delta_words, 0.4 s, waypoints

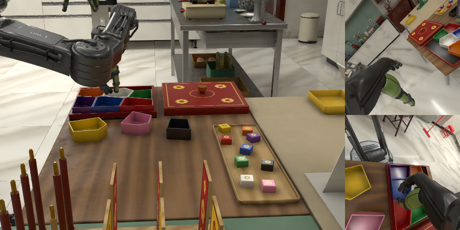R -189 404 1235, 22 96 -16, -79 28 55, 16, tips 14 31 125, 24 62 125, 6 62 125, -10 41 66, -21 39 59. L -357 220 1665, 0 100 0, -100 0 4, 96, tips 15 12 123, 21 -106 124, 4 -106 125, -13 -107 122, -28 -104 102. Base. Camera 495, 0 37 93, 100 1 0

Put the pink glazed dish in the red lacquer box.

R right 52 down 20 near 85 ccw 18 tipleft 1t500500500i500501500r500500499l500500499 L near 1 B500500500
